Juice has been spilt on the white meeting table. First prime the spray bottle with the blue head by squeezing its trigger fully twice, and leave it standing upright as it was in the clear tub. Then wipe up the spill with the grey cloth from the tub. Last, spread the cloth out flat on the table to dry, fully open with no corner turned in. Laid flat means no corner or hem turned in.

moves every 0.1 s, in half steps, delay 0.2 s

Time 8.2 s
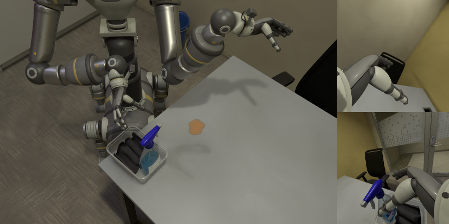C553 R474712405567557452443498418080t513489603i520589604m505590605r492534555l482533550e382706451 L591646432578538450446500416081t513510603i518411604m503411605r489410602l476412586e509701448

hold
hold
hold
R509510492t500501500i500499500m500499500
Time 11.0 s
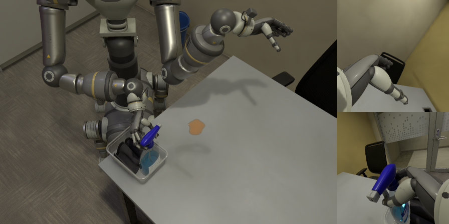C553 R489730392567558453442500418051t512512605i520576607m505576605r492534553l482533548e397709450 L591646432578538450446500416081t513510603i518411604m503411605r489410602l476412586e509701448

R497498495t504526492m500478495r500500498l500500498
Rt503528492i499485498m500482496r500500498l500500498
R496498498t503530492i499488499m501485497r500500498
hold
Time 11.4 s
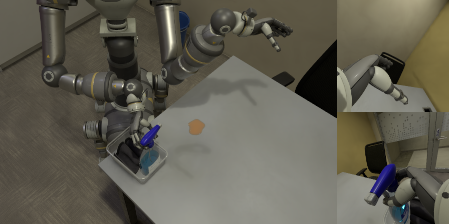C553 R488730392567558453442500418046t512511605i520571606m504570605r492533551l482533546e396708450 L591646432578538450446500416081t513510603i518411604m503411605r489410602l476412586e509701448

R497498499r500501498l500501498
hold
R500498500
hold
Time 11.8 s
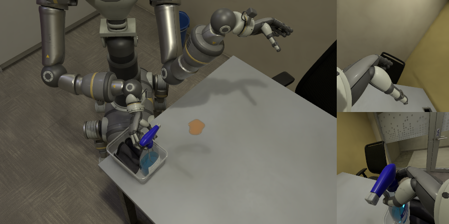C553 R488730391567558453442500418046t512512604i520571606m505570605r492534549l482534544e396708450 L591646432578538450446500416081t513510603i518411604m503411605r489410602l476412586e509701448

Rt504529492i498487498m500484496r499501499l500501499
hold
hold
hold
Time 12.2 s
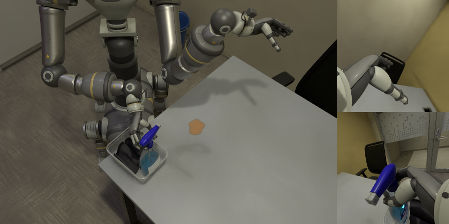C553 R488730391567558453442500418046t512512604i520571605m505570605r492535548l482535543e396708450 L591646432578538450446500416081t513510603i518411604m503411605r489410602l476412586e509701448

hold
hold
R501496502t501515498i499493500m500492499
Rt500500501i500499500m500499500
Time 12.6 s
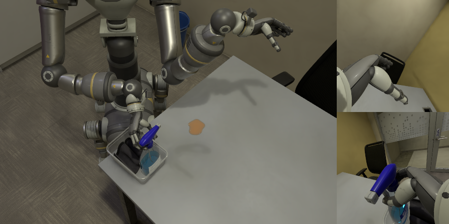C553 R488730391567558453442500418046t513512604i520572605m504570605r491535547l482535542e396708450 L591646432578538450446500416081t513510603i518411604m503411605r489410602l476412586e509701448

R502498503t500499500i500501500m500501500
R502500503
R503500505t501507500i500499500m501498500
Rt501508500m501497500
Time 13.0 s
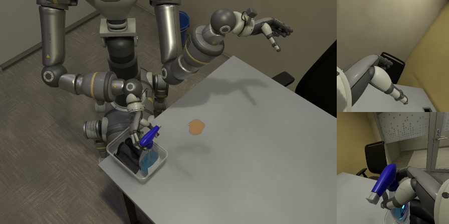C553 R488730392567558453442500418060t512502604i520576605m504575605r491535547l482535542e396708450 L591646432578538450446500416081t513510603i518411604m503411605r489410602l476412586e509701448

R500498504t501505500i500502500m501500500
R500498504t501500500i500505500m501504500r500500501l500499501
Rt501496500i500509500m502508499r500499505l500498504
R501500502t501492500i500511499m502511499r500499504l500499503
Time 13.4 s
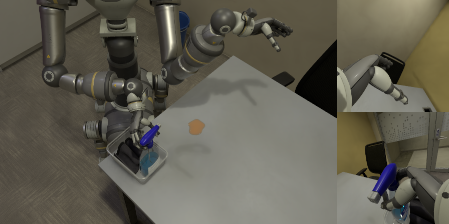C553 R489730392567558453442500418063t512502604i520578605m504578605r491535547l482535542e397709450 L591646432578538450446500416081t513510603i518411604m503411605r489410602l476412586e509701448

Rt500493500i500506499m501509499l501499505
R500502500t499508500i500492500m500494500r500500505l501499505
Rt499513500i500486501m500487500
Rt500512500i500486500m500487500l500500502
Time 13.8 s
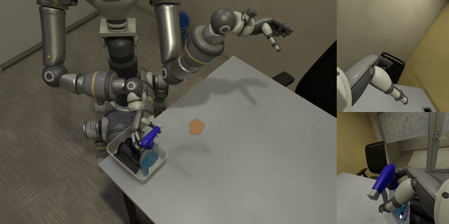C553 R489729393567557453442500418080t513495604i520588604m506589605r491534552l482533547e397709450 L591646432578538450446500416081t513510603i518411604m503411605r489410602l476412586e509701448

Rt500502500i500501500m500494500
Rt501513500i499496501r500500499l500500499
Rt501526498i499490501m499491500r500500497l501500498
R500500500t502534495i499483500m499486499
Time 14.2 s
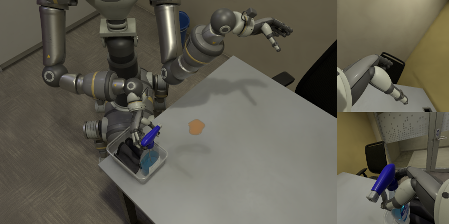C553 R489729393567557453442500418064t513502604i520579605m506578605r491534556l482533550e397709450 L591646432578538450446500416081t513510603i518411604m503411605r489410602l476412586e509701448

Rt502530495i499483500m500484499r500500498l501500498
Rt503528493i499480498m500481497r500500498l501500498
R499498498t504526493i498479498m500480497r500500498
R498498497t504527492m500481496r500500498l500500498
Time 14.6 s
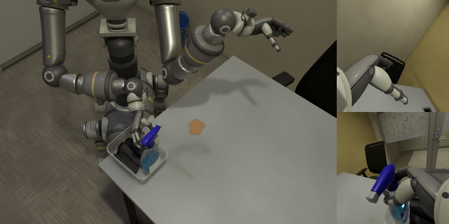C553 R489730393567558453442500418048t511514605i520575606m505575605r491534553l483533548e397709450 L591646432578538450446500416081t513510603i518411604m503411605r489410602l476412586e509701448

R497498495t504529492i498482498m500483497r500500498l500500498
hold
R496500498t505531492i499484498m499486497r500500498l500500498
R496500498
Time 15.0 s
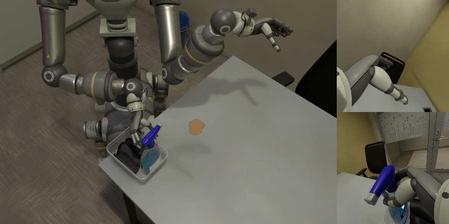C553 R489730392567558453442500418047t511511604i520571605m505571605r492534550l482533546e397709450 L591646432578538450446500416081t513510603i518411604m503411605r489410602l476412586e509701448

R498500497
Rr500501499l500501499
hold
hold
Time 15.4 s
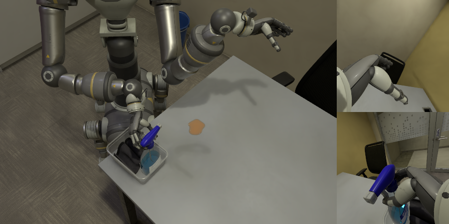C553 R488730391567557453442500418047t513511605i520572605m504571605r492534549l482533544e396708450 L591646432578538450446500416081t513510603i518411604m503411605r489410602l476412586e509701448

hold
Rm501486497r500501499l500501499 Li501500500r500507501l500501501
Lm501500500r500532497l501517506
Li502500500m502500500r501553476l505544499
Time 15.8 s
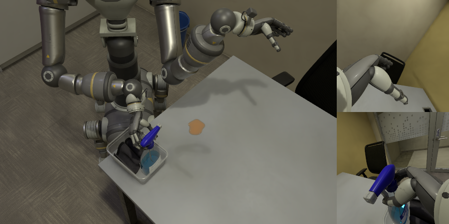C553 R488730391567557453442500418047t513511605i520572605m504571605r492535548l482534543e396708450 L591646432578538450446500416081t513510603i518411604m503411605r489410602l476412586e509701448

Lr502546460l506553476
Lr501523459l504535460
hold
Rt502531491r500501499 Lr500500493l500500485
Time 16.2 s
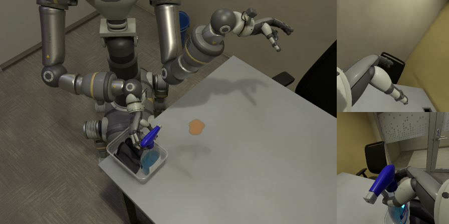C553 R488730391567558453442500418047t513511605i520572605m505571605r492535547l482535543e396708450 L591646432578538450446500416081t513510603i520411604m505411605r491465572l482464576e509701448

Lr501500498l501500498
Rt501516498i499492500m500493499 L496504498501502497500t500497501i500506501m500503500r500500498l500500498
Rt501500500i500499500m500499500r500499501 L488510491503506494500t500493501i500510501m500507500e501522522
R499498503t501500500i500501500m500501500 L478518482506508487500t500490501m500510500e509540543
